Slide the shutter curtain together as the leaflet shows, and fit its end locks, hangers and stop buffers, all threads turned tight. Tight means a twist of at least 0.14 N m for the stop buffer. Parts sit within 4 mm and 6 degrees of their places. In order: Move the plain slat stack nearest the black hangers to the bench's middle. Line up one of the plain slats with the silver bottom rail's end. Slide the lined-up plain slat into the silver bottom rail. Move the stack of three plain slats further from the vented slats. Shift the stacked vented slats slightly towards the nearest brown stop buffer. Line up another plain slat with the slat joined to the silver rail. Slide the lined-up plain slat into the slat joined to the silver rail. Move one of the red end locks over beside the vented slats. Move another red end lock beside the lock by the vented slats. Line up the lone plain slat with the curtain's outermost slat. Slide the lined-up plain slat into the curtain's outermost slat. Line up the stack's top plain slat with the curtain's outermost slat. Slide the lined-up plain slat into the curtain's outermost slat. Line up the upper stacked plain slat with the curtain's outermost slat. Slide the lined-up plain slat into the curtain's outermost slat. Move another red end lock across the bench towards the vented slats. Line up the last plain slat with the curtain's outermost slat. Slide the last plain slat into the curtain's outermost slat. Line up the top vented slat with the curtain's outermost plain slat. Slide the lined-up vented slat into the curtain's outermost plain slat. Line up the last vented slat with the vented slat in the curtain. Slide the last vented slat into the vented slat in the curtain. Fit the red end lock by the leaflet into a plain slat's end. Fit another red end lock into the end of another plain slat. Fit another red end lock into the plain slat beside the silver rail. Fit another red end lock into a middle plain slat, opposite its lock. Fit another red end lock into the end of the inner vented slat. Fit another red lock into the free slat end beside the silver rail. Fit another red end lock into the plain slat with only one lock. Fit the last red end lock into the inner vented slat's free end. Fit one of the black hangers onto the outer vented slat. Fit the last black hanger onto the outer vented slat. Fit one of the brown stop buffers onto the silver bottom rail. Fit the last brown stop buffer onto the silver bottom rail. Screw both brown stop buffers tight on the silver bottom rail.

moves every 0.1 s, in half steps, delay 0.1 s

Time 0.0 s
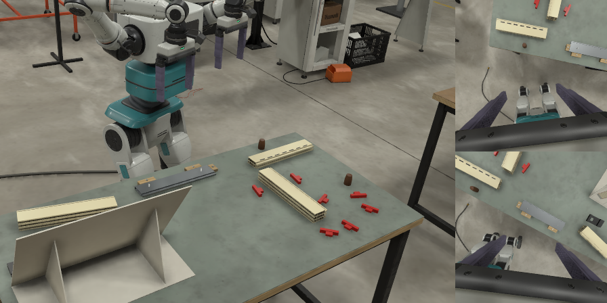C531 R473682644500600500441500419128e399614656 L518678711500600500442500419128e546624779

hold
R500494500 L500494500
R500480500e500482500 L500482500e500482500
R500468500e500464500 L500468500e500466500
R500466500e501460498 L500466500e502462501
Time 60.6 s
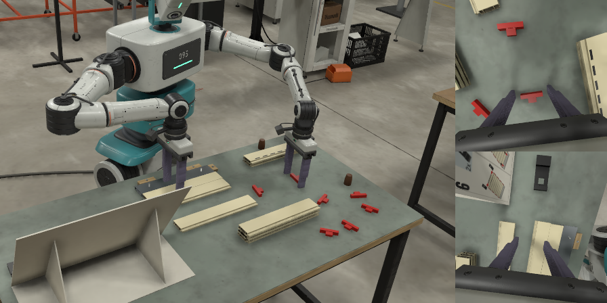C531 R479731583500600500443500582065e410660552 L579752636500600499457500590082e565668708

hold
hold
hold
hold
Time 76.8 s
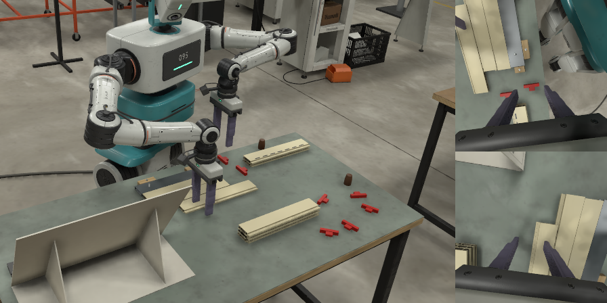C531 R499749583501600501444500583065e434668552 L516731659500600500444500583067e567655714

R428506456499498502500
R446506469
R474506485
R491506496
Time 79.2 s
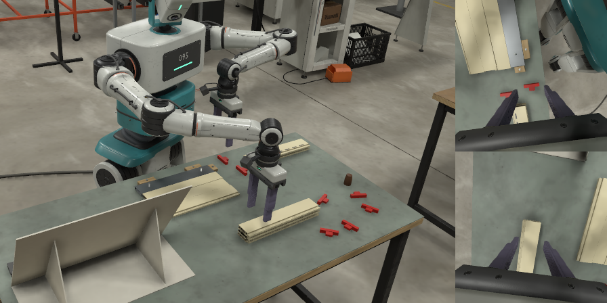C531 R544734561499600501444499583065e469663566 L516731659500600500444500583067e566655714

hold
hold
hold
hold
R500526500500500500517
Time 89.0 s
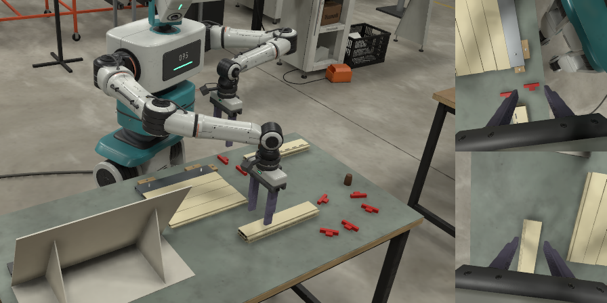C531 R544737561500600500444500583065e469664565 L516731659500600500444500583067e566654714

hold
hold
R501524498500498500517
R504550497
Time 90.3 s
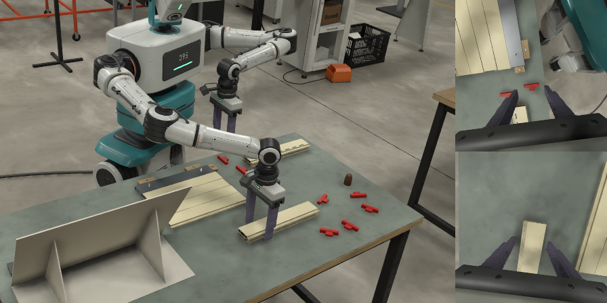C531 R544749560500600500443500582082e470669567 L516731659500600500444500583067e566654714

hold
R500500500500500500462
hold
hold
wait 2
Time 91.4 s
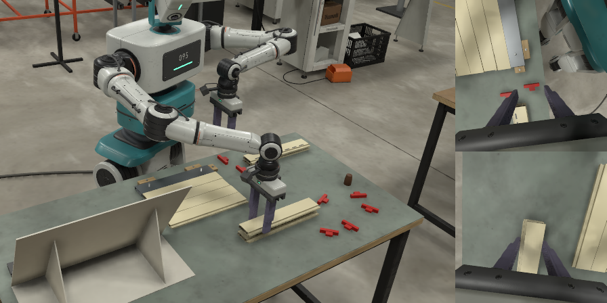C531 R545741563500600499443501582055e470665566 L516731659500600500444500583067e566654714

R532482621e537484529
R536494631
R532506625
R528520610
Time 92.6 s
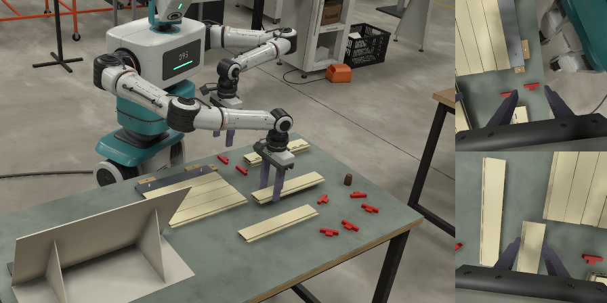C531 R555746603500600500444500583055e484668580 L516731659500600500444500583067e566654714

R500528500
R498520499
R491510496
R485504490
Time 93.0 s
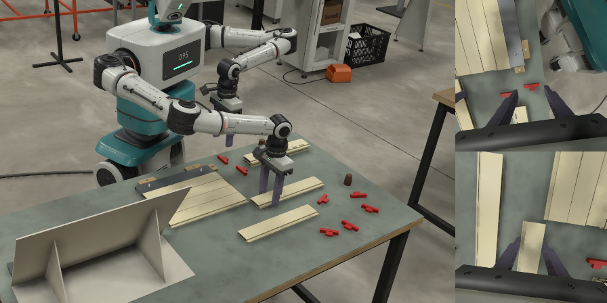C531 R555751602500600500444500583055e484670580 L516731659500600500444500583067e566654714

R475502483
R470502479
R465502476
R465502476
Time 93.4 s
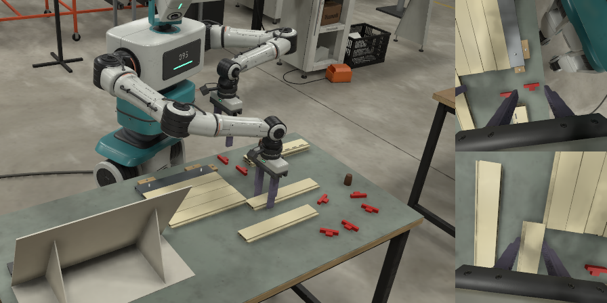C531 R549752599500600500444500583055e478670574 L516731659500600500444500583067e566654714

R478502485
hold
R500502500
hold
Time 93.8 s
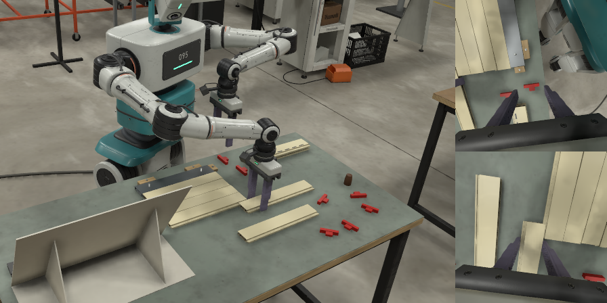C531 R545752596500600500444500583055e476670571 L516731659500600500444500583067e566654714

R500502500500500500510
hold
hold
R500502500
R500498500
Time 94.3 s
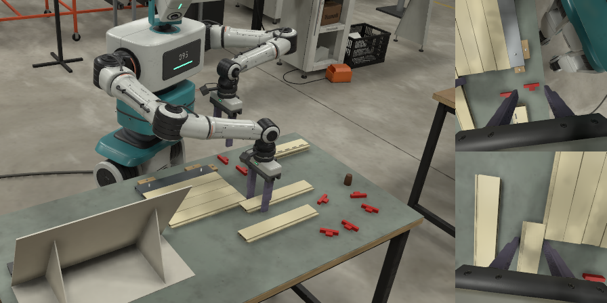C531 R545752596500600500444500583065e476670571 L516731659500600500444500583067e566654714

R500486500
R502476496
R512482484
R522496469
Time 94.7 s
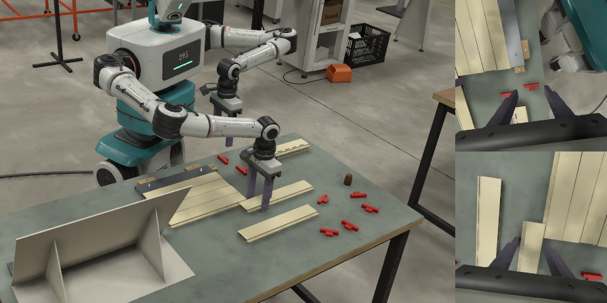C531 R546749595500600500444500583065e476668571 L516731659500600500444500583067e566654714

R522504469
R516506477
R508506488
R497506492
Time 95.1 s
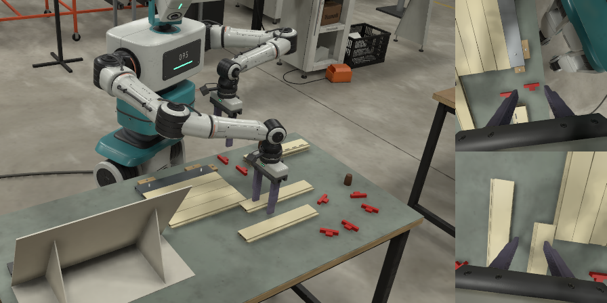C531 R550749589500600500444500583065e478669573 L516731659500600500444500583067e566654714

R470506479
R440506459
R422506446
R415506442
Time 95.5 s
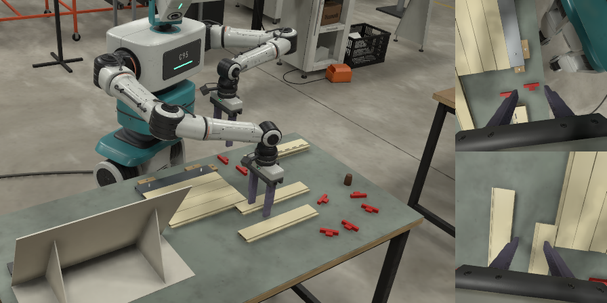C531 R542749584500600500444500583065e467668565 L516731659500600500444500583067e566654714

R413506441
R413506441
R413506441
R411506440
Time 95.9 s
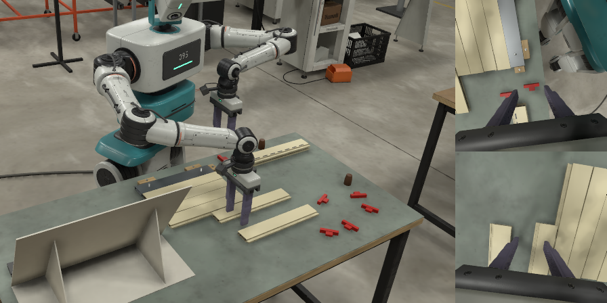C531 R524749572501600500444500583065e449667555 L516731659500600500444500583067e566654714

R410506442e411488476
R411506445
R421506452
R435506461
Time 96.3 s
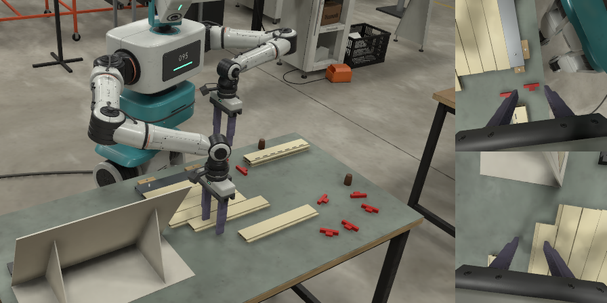C531 R506749560501600500444500583065e430665551 L516731659500600500444500583067e566655714

R460506478499498502500
R484506492
hold
hold
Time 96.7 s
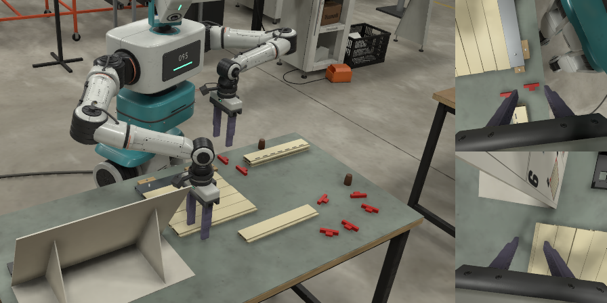C531 R499749556500600500443500582065e426665551 L516731659500600500444500583067e566654714

R496494500
R497480501
R509452504500492500500
R523434512500478500500
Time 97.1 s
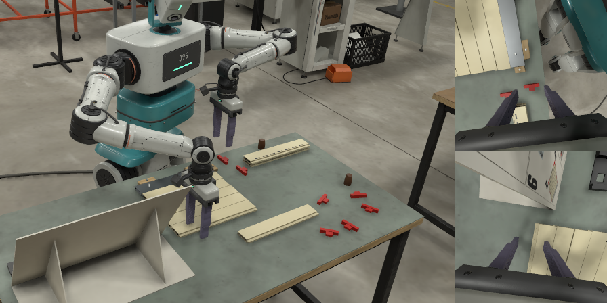C531 R499746556500600500443500582065e425664551 L516731659500600500444500583067e566655714

R550450529500448500500
R578476545500420500500
R592492552500406500500e599494516
R596498554500402500500e600494523
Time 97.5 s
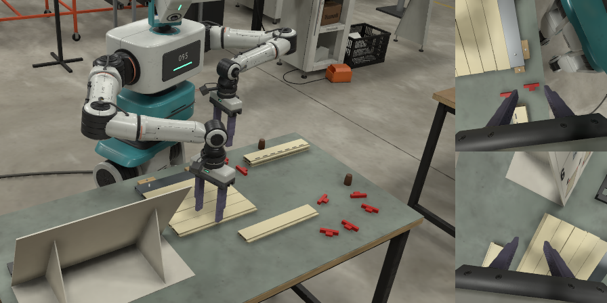C531 R509737561500600500417500556065e435662552 L516731659500600500444500583067e566654714

R594500553498402499500
R592502552498404499500
R591508551501408498500
R582518547501416498500
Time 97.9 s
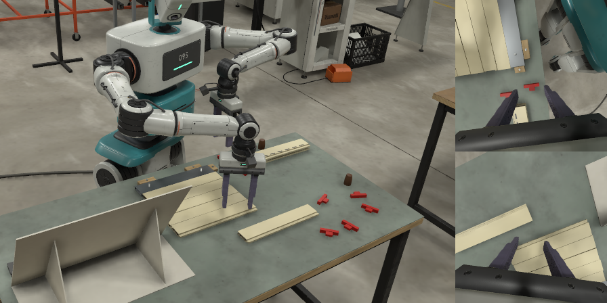C531 R532737575499600500403499477065e462662561 L516731659500600500444500583067e566654714

R552536530499444497500
R525546512499472497500
R506534501
hold
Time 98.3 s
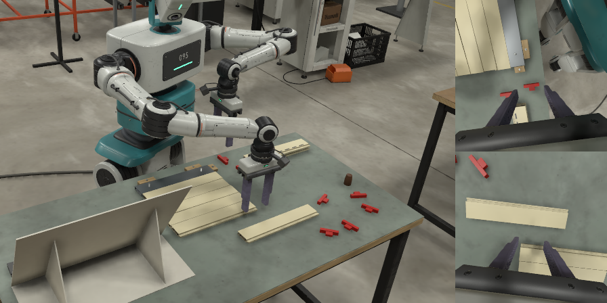C531 R542745580500600500417500444065e469666566 L516731659500600500444500583067e566654714

hold
R500500500500500500500
hold
hold
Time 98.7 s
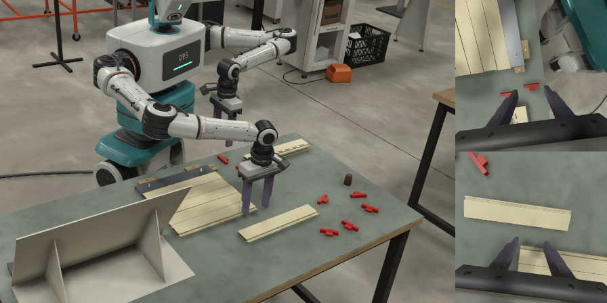C531 R542745580500600500417500444065e469666566 L516731659500600500444500583067e566654714

R500500500500500500460
R500500500500500500460
R500500500500500500460
hold
R500500500500500500468
hold
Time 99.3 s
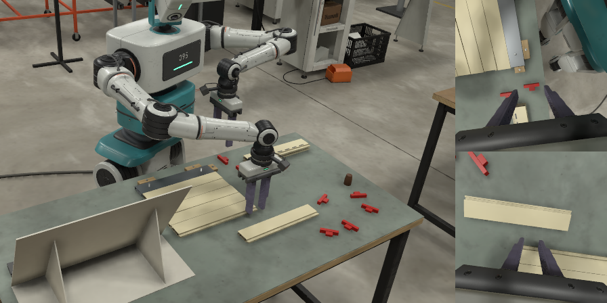C531 R542745580500600500417500444025e469666566 L516731659500600500444500583067e566654714

hold
hold
hold
hold
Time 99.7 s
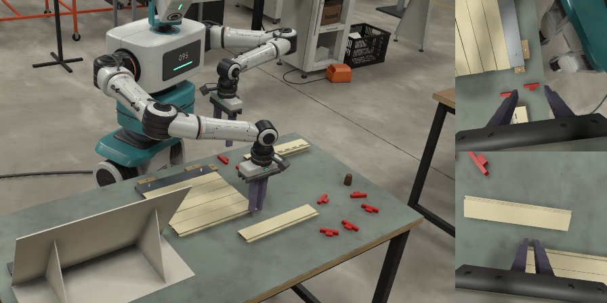C531 R542745580500600500417500444016e469666566 L516731659500600500444500583067e566654714

R500502500
R500518500
R500534500
R497532501
R496520504
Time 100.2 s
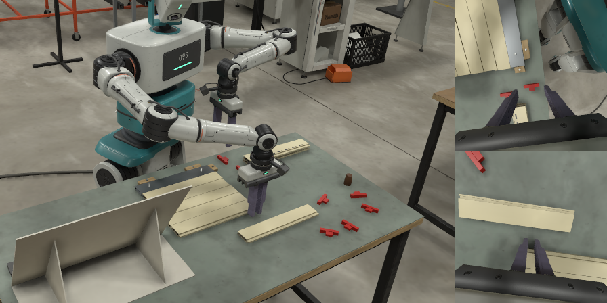C531 R542751580500600500417500444016e469669566 L516731659500600500444500583067e566654714

R494510508
R493504510
R496500507
hold
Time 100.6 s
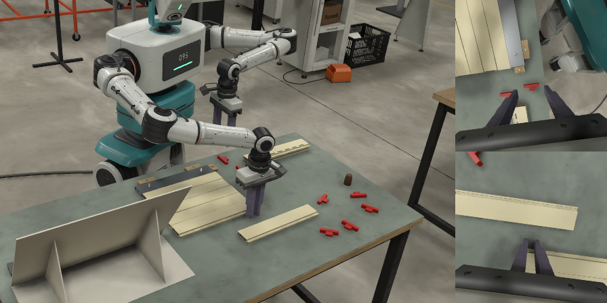C531 R541752582500600500417500444016e469670566 L516731659500600500444500583067e566654714

hold
R501488498500500500540
R502472496500500500540
R495446497500500500540
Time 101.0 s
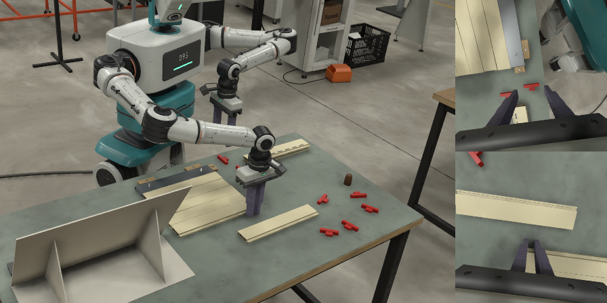C531 R541749582500600500417500444016e469668565 L516731659500600500444500583067e566654714

R479430503500500500540
R438442507500500500540
R397468514500500500534
R376488517e400484453
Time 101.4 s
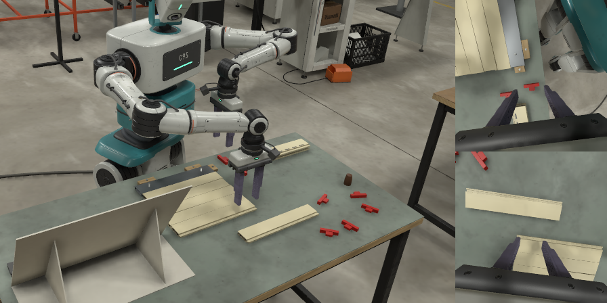C531 R528737583501600499417501444069e457662558 L516731659500600500444500583067e566654714

R378502518e405492462
R406524514e428506478
R443536507e462512490
R474528503
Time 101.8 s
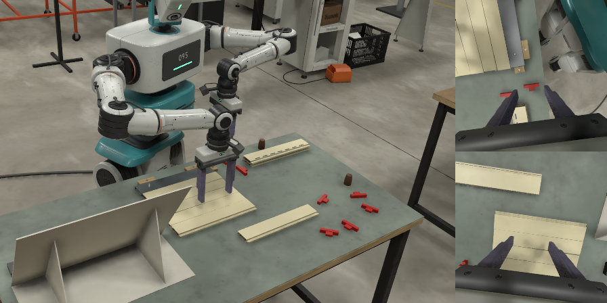C531 R508741586501600499417501444090e441662553 L516731659500600500444500583067e566655714

hold
hold
hold
R500476500 L534502481502514496514
R500450500 L569506460504528493500
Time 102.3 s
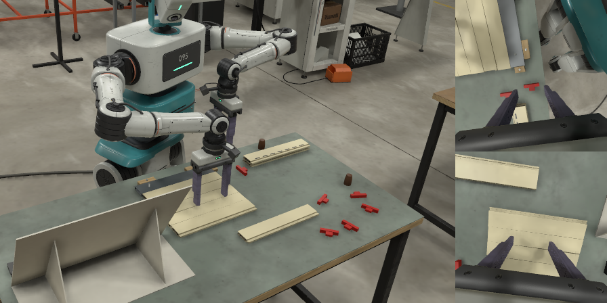C531 R507742586500600500417500444090e441662553 L517731659501600500445500584067e566655714

R500446500 L591508447505536489500e496494485
R499456502 L603508440506542487500e496494480
R500474500 L611506434504544487500e494496477
R500492500501500503500 L612508435503544486500e494500477
